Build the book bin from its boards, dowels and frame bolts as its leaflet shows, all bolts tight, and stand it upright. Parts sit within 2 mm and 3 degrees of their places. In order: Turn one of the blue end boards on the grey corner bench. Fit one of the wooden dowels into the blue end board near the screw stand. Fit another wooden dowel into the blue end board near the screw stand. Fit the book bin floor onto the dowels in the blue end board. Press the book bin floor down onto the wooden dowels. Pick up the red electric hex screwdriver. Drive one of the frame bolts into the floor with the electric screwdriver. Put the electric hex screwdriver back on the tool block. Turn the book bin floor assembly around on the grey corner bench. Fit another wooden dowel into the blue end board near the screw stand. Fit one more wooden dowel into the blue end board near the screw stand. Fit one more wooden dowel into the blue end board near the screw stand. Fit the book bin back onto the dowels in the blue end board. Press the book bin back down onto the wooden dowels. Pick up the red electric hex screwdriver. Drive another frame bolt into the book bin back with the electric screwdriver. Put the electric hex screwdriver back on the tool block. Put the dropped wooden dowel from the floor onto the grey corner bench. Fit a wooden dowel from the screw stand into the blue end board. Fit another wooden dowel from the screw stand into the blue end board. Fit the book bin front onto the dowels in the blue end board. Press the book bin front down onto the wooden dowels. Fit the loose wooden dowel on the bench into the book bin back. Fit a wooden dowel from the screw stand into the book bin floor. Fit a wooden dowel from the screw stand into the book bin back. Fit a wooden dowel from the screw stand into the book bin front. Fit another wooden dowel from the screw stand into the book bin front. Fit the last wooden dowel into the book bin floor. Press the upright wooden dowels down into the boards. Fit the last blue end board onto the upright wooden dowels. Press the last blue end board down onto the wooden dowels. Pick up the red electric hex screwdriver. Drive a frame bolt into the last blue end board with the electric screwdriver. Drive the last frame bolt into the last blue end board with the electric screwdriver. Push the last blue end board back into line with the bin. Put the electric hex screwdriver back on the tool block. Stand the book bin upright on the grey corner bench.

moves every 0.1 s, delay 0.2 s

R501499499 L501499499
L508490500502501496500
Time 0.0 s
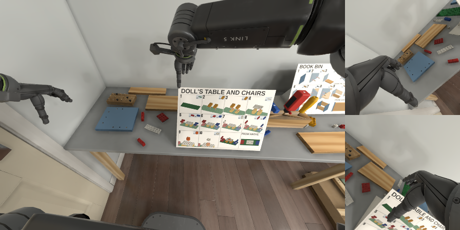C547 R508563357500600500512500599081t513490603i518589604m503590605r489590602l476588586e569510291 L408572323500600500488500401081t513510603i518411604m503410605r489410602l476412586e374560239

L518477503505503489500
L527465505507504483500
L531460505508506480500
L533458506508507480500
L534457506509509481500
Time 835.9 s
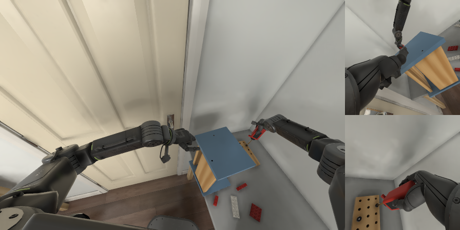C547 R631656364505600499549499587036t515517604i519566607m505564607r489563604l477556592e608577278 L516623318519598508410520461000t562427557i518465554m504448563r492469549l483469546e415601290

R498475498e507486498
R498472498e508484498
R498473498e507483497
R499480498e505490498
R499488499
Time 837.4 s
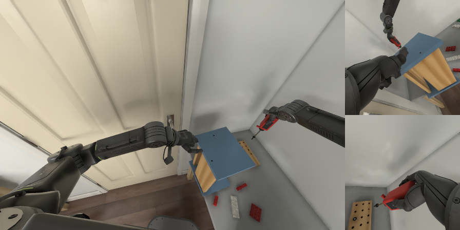C547 R628625360507600506544491589036t515517604i519566607m505564607r489563604l477556592e621562265 L519623316517598507409518463000t562427557i518465554m504448563r492469549l483469546e417602292

R467444483501488499500e509481480 L524504486499505505500
R465446480501487498500e507485481 L524503485499505505500
R464447479501486498500e506487481 L523503484498505505500
R462449478501484497500e504488486 L523502484498505505500
R460452477500483497500 L523503485499504504500e529495512
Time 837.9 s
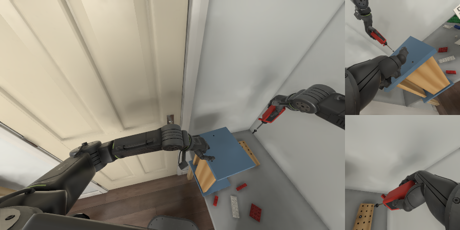C547 R615601353508599510528488595036t515516604i519566607m505564607r489563604l477556592e626554254 L530626310509599504405510469000t562427557i518465554m504448563r492469549l483469546e430604296

R458454476500482496500 L523503486499504504500e527489514
R456456475500481495500 L521504487499504504500e526489513
R454458475499480494500 L518505489499504504500e523491509
R453462474499479494500 L514506490499503503500e518493507
R451466474498478494500 L509507493e511493506
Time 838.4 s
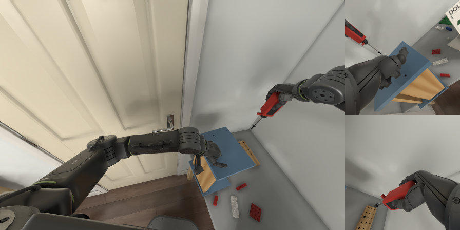C547 R598582343511598514502486599036t515516604i519566607m505564607r489563604l477556592e628549247 L540627304502600501403502476000t562427557i518465554m504448563r492469549l483469546e442601301

R450471476498477494500 L505509495e506495504
R446477480497477495500 L501510497500501500500
R443484485495478497500 L499510498
R440493493493480500500 L499509499
R439501500492483503500e485489537 L499507500
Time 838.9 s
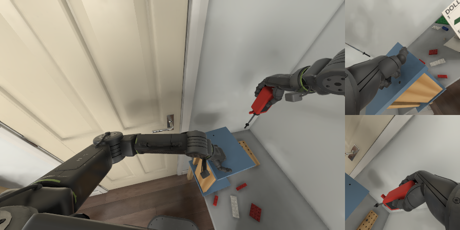C547 R578569334515598515470490595036t515517604i519566607m505564607r489563604l477556592e627545249 L543631302500600500402500478000t562427557i518465554m504448563r492469549l483469546e446599303

R444507505492487506500e483492537 L499506499
R452510507493491507500e484494532 L499505499
R464510506494495506500e487500526 L499504498m500499499
R474508505496497505500e489501520 L498505499m500498500
R484504503497498503500 L498506499m500497500
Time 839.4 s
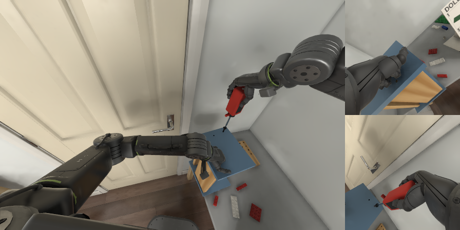C547 R557571334508599507452497587036t515517604i519566607m505564607r489563604l477556592e622540263 L544634302500600500402500478000t562427557i518465554m504448563r492469549l483469546e447600302

R492501501
Lm500497501
Lm500496501
hold
R500499500501500500500
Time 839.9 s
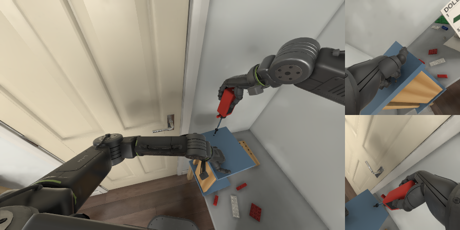C547 R550573336503600503449499586036t515517604i519566607m505564607r489563604l477556592e619541269 L544634303501600501402501479000t562427557i518465554m504447563r492469549l483469546e447600303

Lm500496500
R500501500
R501505501
R501506502 Lm500496501
R501504501
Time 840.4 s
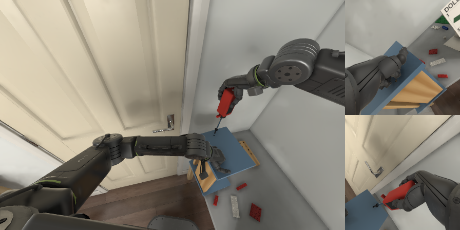C547 R550573336503600504449498586036t515517604i519566607m505564607r489563604l477556592e619541269 L544634303502600501402502478000t562427557i518465554m504445564r492469549l483469546e447600303

hold
Lm500496500
hold
R501499500 Lm500496500
R501500500
R502503500 Lm500496500
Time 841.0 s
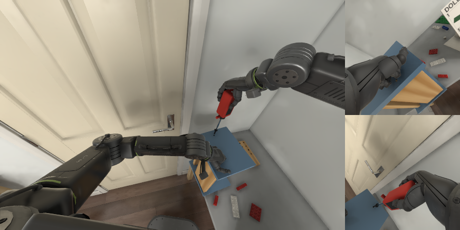C547 R550575337503600504449498586036t515517604i519566607m505564607r489563604l477556592e619542269 L544634303502600501402502478000t562427557i518465554m504443565r492469549l483469546e447600302

R502505499
R501506499 Lm499496500
R500505499
R500504499
Lm500497500
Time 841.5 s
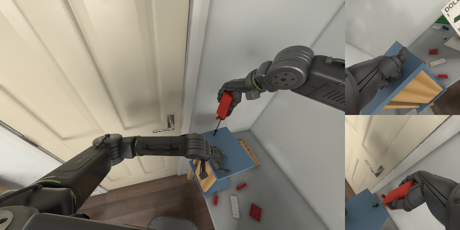C547 R550577337503600504449498586036t515517604i519566607m505564607r489563604l477556592e620543269 L544634303502600501402502478000t562427557i518465554m504440565r492469549l483469546e447600302

R500503500
Lm500497500
R501503500 Lm499497499
Lm499497499
Lm499497499
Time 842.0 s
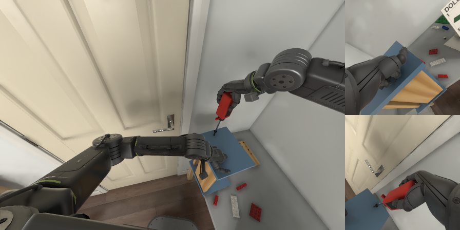C547 R550578337503600504449498586036t515517604i519566607m505564607r489563604l477556592e620543269 L544634303502600501402502478000t562427557i518465554m504438566r492469549l483469546e447600303

Lm500497499
Lm500497499
R501502500 Lm499497499
R501500500
R501496500 Lm499498499
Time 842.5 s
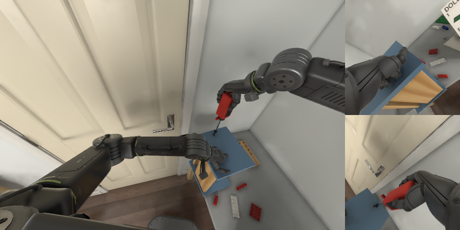C547 R550578337503600504449498586036t515516604i519566607m505564607r489563604l477556592e620543269 L544635303502600501402502478000t562427557i518465554m503434566r492469549l483469546e447601303

R500491499 Lm499498499
R499488499 Lm499498499
R499491499 Lm499498499
R499496499 Lm499498499
Lm499498499
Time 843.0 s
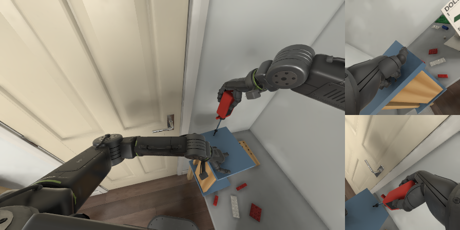C547 R550576336503600504449498586036t515516604i519566607m505564607r489563604l477556592e619542268 L544635303501600501402502478000t562427557i518465554m501430566r492469549l483469546e446601302

Lm499498498
hold
hold
hold
Lm500500499
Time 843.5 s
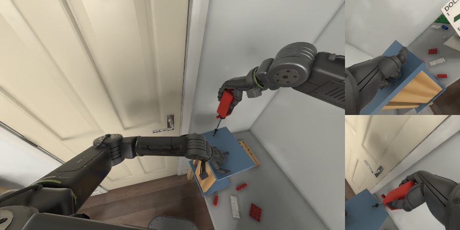C547 R550575336503600504449498586036t515516604i519566607m505564607r489563604l477556592e619542268 L544635302501600500402501478000t562427557i518465553m499426565r492469549l483469546e446600302

R499500498
hold
hold
R498499499
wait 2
R497500498
R496502498
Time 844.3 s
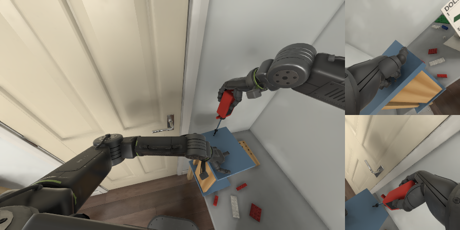C547 R550576336503600504449498586036t515516604i519566607m505564607r489563604l477556592e619542268 L544635302501600500402501478000t562427557i518465553m499425565r492469549l483469546e446600302

R497504498
R498504498
R498503498
R498502499
R498502499
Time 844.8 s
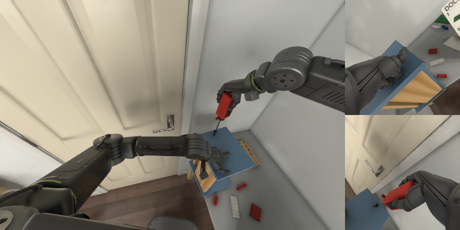C547 R550577336503600504449498586036t515516604i519566607m505564607r489563604l477556592e619543268 L544635302501600500402501478000t562427557i518465553m499425565r492469549l483469546e446600302

R499502499
hold
hold
R499499499
R499496499
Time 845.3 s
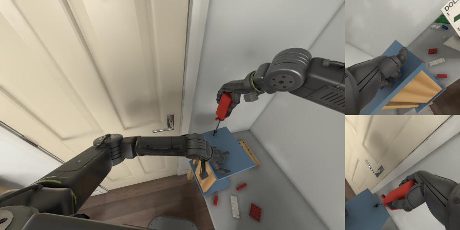C547 R550578336503600504449498586036t515516604i519566607m505564607r489563604l477556592e619543269 L544635303501600500402501478000t562427557i518465553m499425565r492469549l483469546e447600302

R499492500
R499488500
hold
R498495498
hold
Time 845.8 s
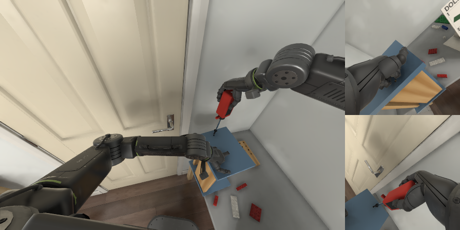C547 R550575336503600504449498586036t515516604i519566607m505564607r489563604l477556592e619542268 L544635302501600500402501478000t562427557i518465553m499425565r492469549l483469546e446600302

hold
R499499499
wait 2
R499502498
R499504498
R498505498e500499500
R498505498
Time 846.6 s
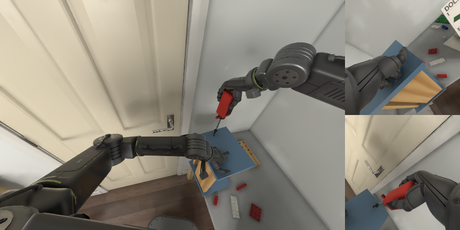C547 R550575336503600504449498586036t515516604i519566607m505564607r489563604l477556592e619542268 L544635302501600500402501478000t562427557i518465553m499425565r492469549l483469546e446600302

R498504498
R499503499
hold
R499501499
hold
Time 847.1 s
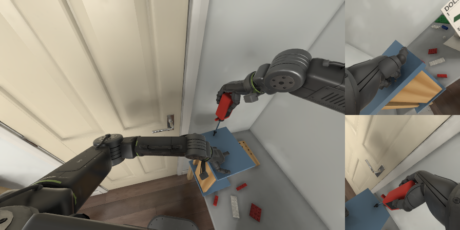C547 R549578336503600504449498586036t515516604i519566607m505564607r489563604l477556592e619543268 L544635302501600500402501478000t562427557i518465553m499425565r492469549l483469546e446600302

hold
hold
R499499499
R499500499
hold
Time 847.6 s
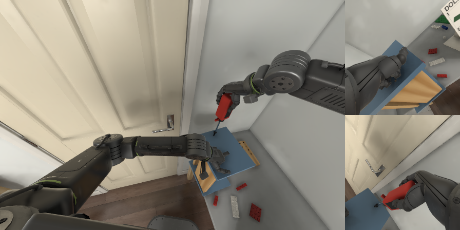C547 R550579336503600504449498586036t515516604i519566607m505564607r489563604l477556592e619543268 L544635302501600500402501478000t562427557i518465553m499425565r492469549l483469546e446600302

hold
hold
R498500499
R498502499 L499504499
R498504499
R498506498 L498505499
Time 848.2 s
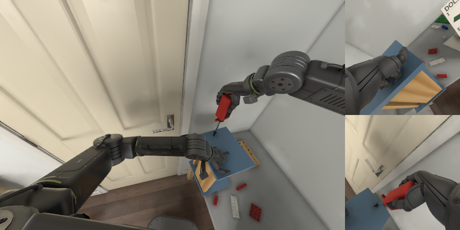C547 R550579336503600504449498586036t515516604i519566607m505564607r489563604l477556592e619543268 L544635302501600500402501478000t562427557i518465553m499425565r492469549l483469546e446600302

R499506499 L498506499
R499507499 L498507499
R499506499
R499505499
R499504499
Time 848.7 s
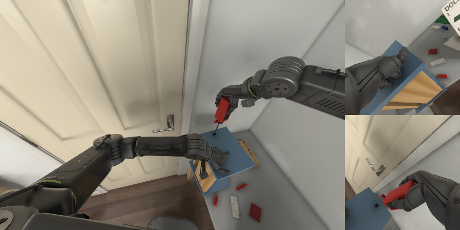C547 R550582336503600504449498586036t515516604i519566607m505564607r489563604l477556592e619544268 L544635303501600500402501478000t562427557i518466553m499425565r492469549l483469546e446601302

R499503500
R499503499
R499503499
hold
R500503500
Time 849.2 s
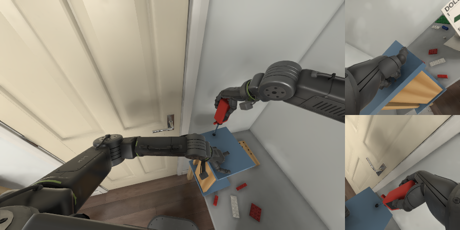C547 R550584336503600504449498586036t515516604i519566607m505564607r489563604l477556592e620545269 L544635303501600500402501478000t562427557i518466553m499425565r492469549l483469546e446601302

hold
hold
hold
hold
hold
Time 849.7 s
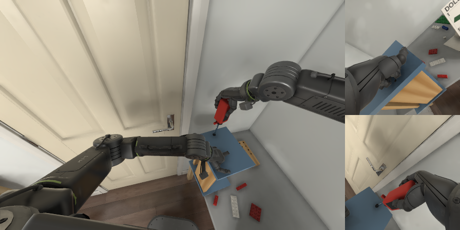C547 R550584336503600504449498586036t515516604i519566607m505564607r489563604l477556592e620545269 L544635303501600500402501478000t562427557i518465553m499425565r492469549l483469546e447601302

hold
hold
hold
R500503499
hold
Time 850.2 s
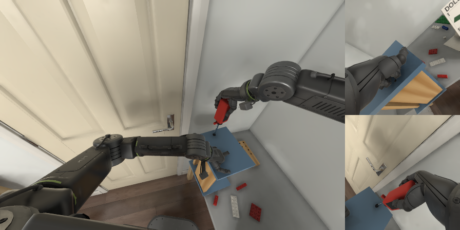C547 R550584336503600504449498586036t515516604i519566607m505564607r489563604l477556592e620545269 L544635303501600500402501478000t562427557i518465553m499425565r492469549l483469546e447601302

hold
R499503500
hold
hold
R500503499
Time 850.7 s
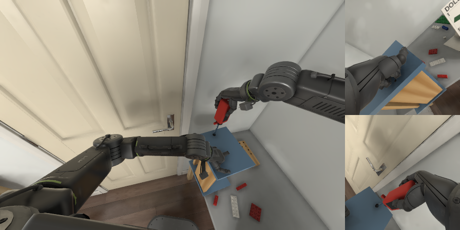C547 R550584336503600504449498586036t515516604i519566607m505564607r489563604l477556592e620546269 L544635303501600500402501478000t562427557i518465553m499425565r492469549l483469546e447601302

hold
hold
hold
hold
hold
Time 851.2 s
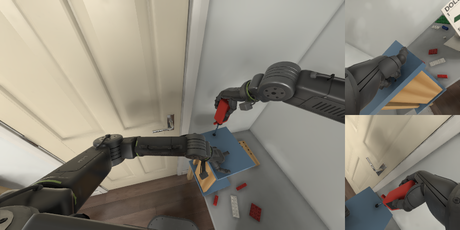C547 R550585336503600504449498586036t515516604i519566607m505564607r489563604l477556592e620546269 L544635303501600500402501478000t562427557i518465553m499425565r492469549l483469546e447601302

R499503500
hold
hold
R500503499
hold
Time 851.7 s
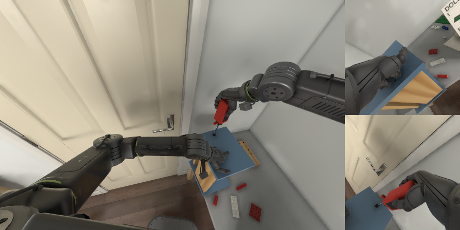C547 R550585336503600504449498586036t515516604i519566607m505564607r489563604l477556592e620546269 L544635303501600500402501478000t562427557i518465553m499425565r492469549l483469546e447601302

hold
hold
hold
R500503500
hold
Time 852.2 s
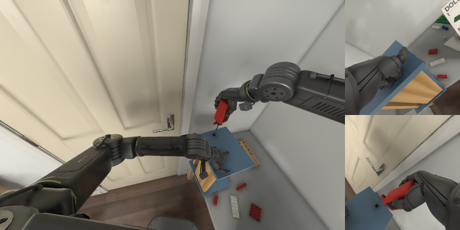C547 R550585336503600504449498586036t515516604i519566607m505564607r489563604l477556592e620546269 L544635303501600500402501478000t562427557i518465553m499425565r492469549l483469546e447601302

hold
R499503499
hold
hold
hold
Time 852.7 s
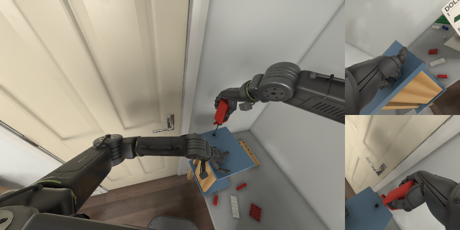C547 R550585336503600504449498586036t515516604i519566607m505564607r489563604l477556592e620546269 L544635303501600500402501478000t562427557i518465553m499425565r492469549l483469546e447601302

R500504500
hold
hold
hold
hold
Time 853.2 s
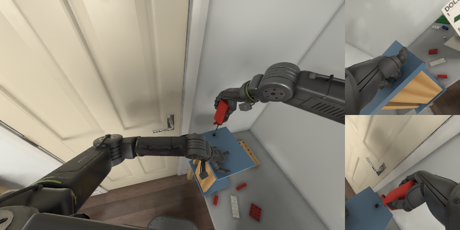C547 R550585336503600504449498586036t515516604i519566607m505564607r489563604l477556592e620546269 L544635303501600500402501478000t562427557i518465553m499425565r492469549l483469546e447601302

hold
hold
hold
hold
hold
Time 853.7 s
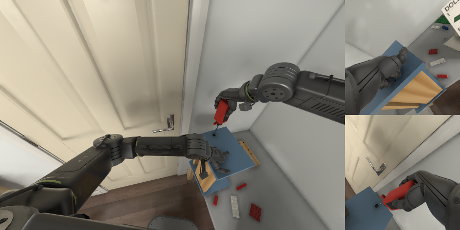C547 R550585336503600504449498586036t515516604i519566607m505564607r489563604l477556592e620546269 L544635303501600500402501478000t562427557i518465553m499425565r492469549l483469546e447601302

hold
hold
hold
hold
R499504499
